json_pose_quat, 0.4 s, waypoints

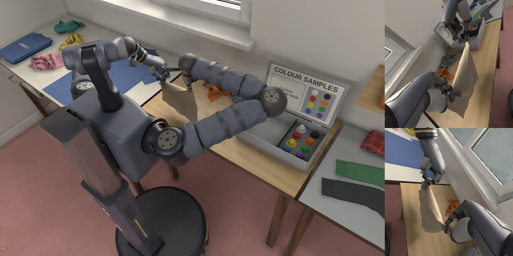R 387 -35 264, 0 0 -100, 77 64 0, 0, tips 15 41 123, 16 55 124, 7 45 63, -10 43 56, -22 42 51. L 395 151 229, 0 0 -100, -72 69 0, 0, tips 17 -49 120, 24 -56 124, 5 -55 124, -10 -43 56, -22 -41 51. Base. Camera -259 -649 1006, 47 47 -75, 61 -79 -11
{"right": {"position": [0.387, -0.035, 0.264], "rotation": [0.000, -0.427, -0.904, 0.001], "gripper": 0.000, "thumb": [0.015, 0.041, 0.123], "index": [0.016, 0.055, 0.124], "middle": [0.007, 0.045, 0.063], "ring": [-0.010, 0.043, 0.056], "little": [-0.022, 0.042, 0.051]}, "left": {"position": [0.395, 0.151, 0.229], "rotation": [0.002, 0.392, -0.920, 0.000], "gripper": 0.000, "thumb": [0.017, -0.049, 0.120], "index": [0.024, -0.056, 0.124], "middle": [0.005, -0.055, 0.124], "ring": [-0.010, -0.043, 0.056], "little": [-0.022, -0.041, 0.051]}, "base": [0.000, 0.000, 0.000]}

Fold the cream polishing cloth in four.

{"right": {"position": [0.369, -0.034, 0.264], "rotation": [0.000, -0.427, -0.904, 0.002], "thumb": [0.019, 0.064, 0.112], "index": [0.021, 0.032, 0.113], "little": [-0.021, 0.042, 0.051]}, "left": {"position": [0.376, 0.147, 0.213], "thumb": [0.018, -0.064, 0.113], "index": [0.022, -0.046, 0.120], "middle": [0.005, -0.044, 0.118], "ring": [-0.011, -0.043, 0.056], "little": [-0.021, -0.041, 0.051]}}
